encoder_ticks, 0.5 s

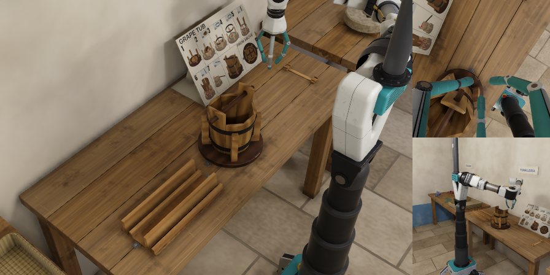R joints 63 59 -58 102 -103 100 38, 485 -283 290, 0 0 -100, -100 0 0, 34, tips 0 -23 200, 20 12 199, -20 11 199. Torso joints 524. Base. Camera -329 1047 1459, 45 -54 -71, -77 -64 0
2761,2721,1386,3206,881,3189,2476,34,0,-23,200,20,12,199,-20,11,199,524,0,0,2048

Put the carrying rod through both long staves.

done
